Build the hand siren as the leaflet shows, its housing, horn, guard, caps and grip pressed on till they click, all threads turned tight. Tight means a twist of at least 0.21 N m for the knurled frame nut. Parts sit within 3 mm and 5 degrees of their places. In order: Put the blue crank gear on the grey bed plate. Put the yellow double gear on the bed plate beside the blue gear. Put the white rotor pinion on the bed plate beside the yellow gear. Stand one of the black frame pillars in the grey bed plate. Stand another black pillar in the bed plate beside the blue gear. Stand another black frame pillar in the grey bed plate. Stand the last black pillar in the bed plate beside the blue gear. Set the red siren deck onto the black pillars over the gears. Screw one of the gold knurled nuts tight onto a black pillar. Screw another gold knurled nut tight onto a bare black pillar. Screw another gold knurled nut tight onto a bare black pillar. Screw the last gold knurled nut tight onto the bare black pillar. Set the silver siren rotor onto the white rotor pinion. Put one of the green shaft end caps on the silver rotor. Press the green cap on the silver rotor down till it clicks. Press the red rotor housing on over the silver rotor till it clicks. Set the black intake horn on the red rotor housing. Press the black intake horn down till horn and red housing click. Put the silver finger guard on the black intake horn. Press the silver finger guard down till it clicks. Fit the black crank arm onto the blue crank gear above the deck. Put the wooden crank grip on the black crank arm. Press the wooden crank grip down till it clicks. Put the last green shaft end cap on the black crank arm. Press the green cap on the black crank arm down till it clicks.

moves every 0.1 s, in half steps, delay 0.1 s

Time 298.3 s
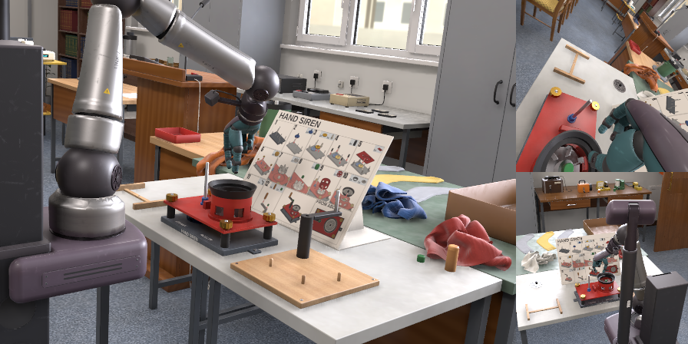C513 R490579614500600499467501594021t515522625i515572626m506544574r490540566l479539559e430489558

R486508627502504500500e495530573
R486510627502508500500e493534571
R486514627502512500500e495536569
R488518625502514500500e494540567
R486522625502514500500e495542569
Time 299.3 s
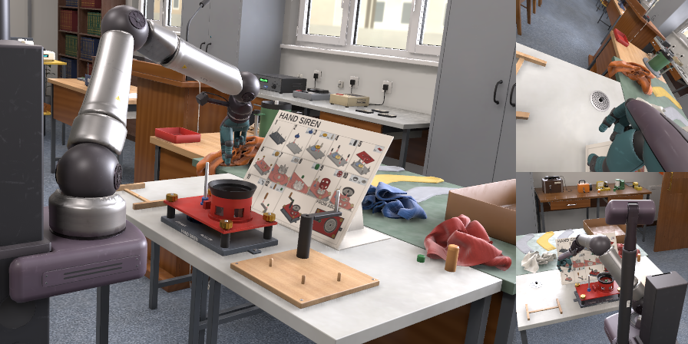C513 R484589669500600499483501599022t515521625i515573626m506543574r490540566l478539559e428508590

R486546615502514500500e500576566
R486550615502514500500
R486552615502514500500
R486552613502516498500
R487550606502516498500
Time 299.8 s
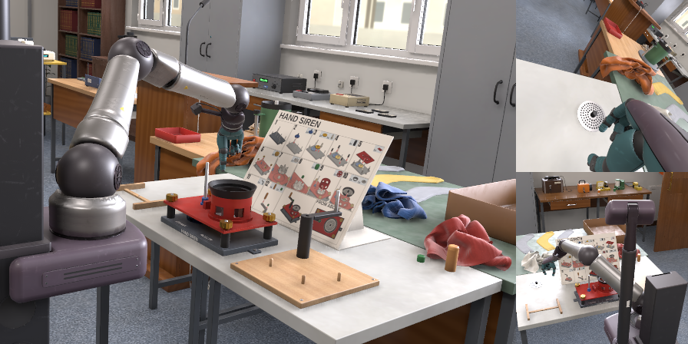C513 R480600695499600499494501600022t515521625i515573626m506543574r490540566l478539559e430526604

R490544596502514498500
R492538582502510500500
R494532561502508500500
R497526541502506500500
R497516521
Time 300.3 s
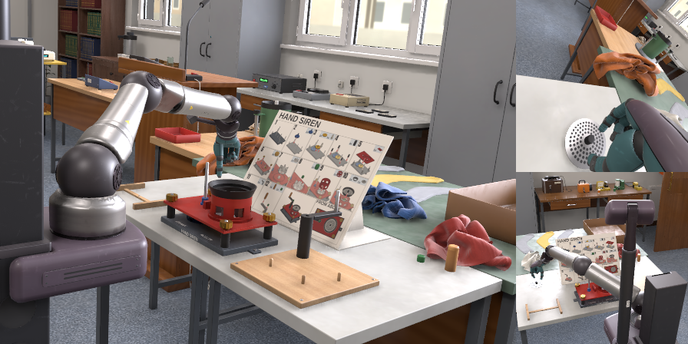C513 R478609712500600499501501600022t515521625i515573626m506543574r490540566l478539559e434543611

hold
R500500500
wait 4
R501496496
hold
hold
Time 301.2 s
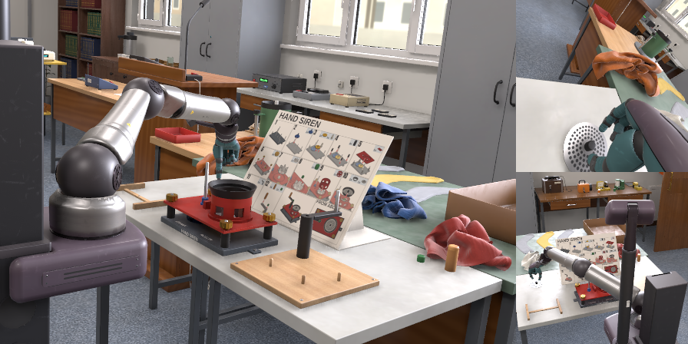C513 R478610714500600500502500600022t515521625i515573626m506543574r490540566l478539559e435544612

hold
hold
R500510498500502500500t500507500i499494500
R500522498
R500532498t500507500i500494500
R499530496t500506500i500493500e497520506
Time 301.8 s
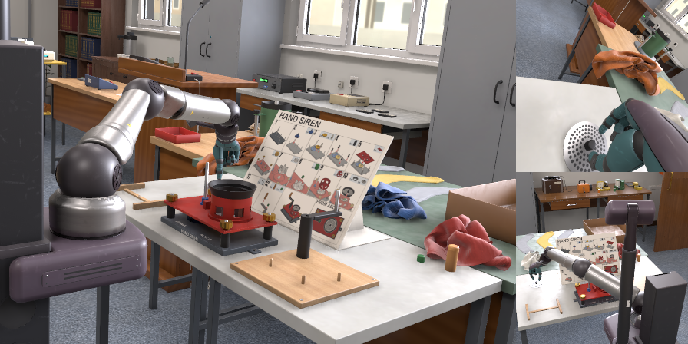C513 R478613714500600500503500600014t515527625i515568626m506543574r490540566l478539559e435546612

R499524496t500505500i501493500
R499514496t500505500i501493500
R498508498t500505500i501493500
Rt500505500i501493500
Rt501504498i501495498
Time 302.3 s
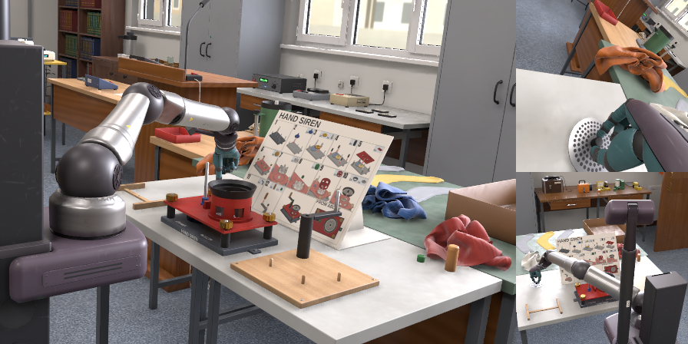C513 R478617714500600500503500600004t515533625i516560627m506543574r490540566l478539559e434548613

R499500496t501511496i501489495m500500497r500501498l501500498
Rt502516494i503484493r500500497
Rt502516494m500500497r500500497l501500497
Rt502516495m500500497r500500497
R500494498m500500497r500500497l501500498
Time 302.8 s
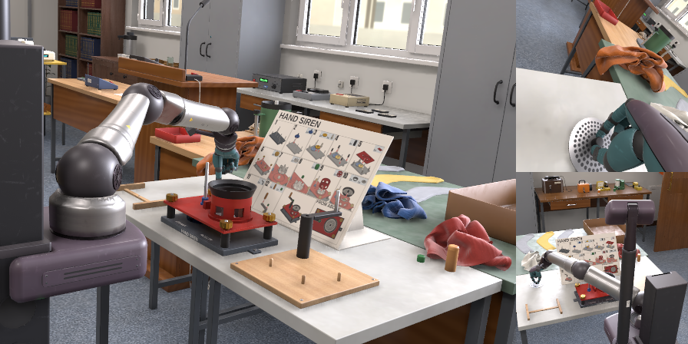C513 R478617714500600500503500600002t515534624i517559626m506543571r490540563l479539557e434548613

R499476496t502513496i501487495m500500497r500500497l500500498
R501454492t501508498i500492497m500500497r500500497l500500498
R503428477t501506499i500493498m500500497l500500498
R507414461t501506498m500500497r500501498l500501498
R512412432t501507498m500501498e470416470
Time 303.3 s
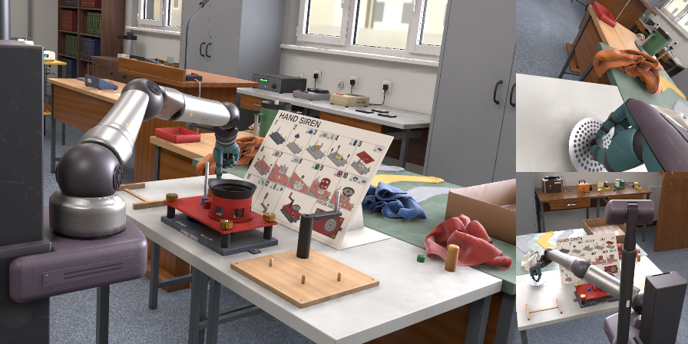C513 R479609712500600500503500600003t515533624i516559626m506544566r490540559l479540554e433540611

R515418407t502509497i501491497m500501498l500501499e464404458
R520430387t501511497i501490496m500501498r499501498l500501499e463400448
R521440378t501512497i501488496
R522448372t502513496i502487495l500501499
R522450372t502515495i503485495r500501499
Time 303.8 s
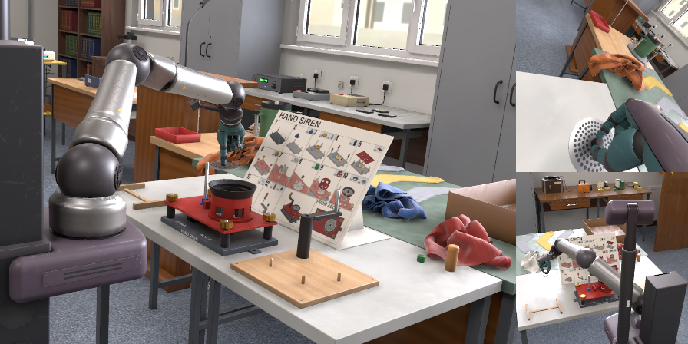C513 R482594691500600501503499600003t515533624i516559625m506545563r490542557l478541552e426519599

R520454370t502516495e485422431
R520456370t502515495r500501499e487428431
R518462369i502484494e489434429
R517464367e494436424
R515472365e496440422
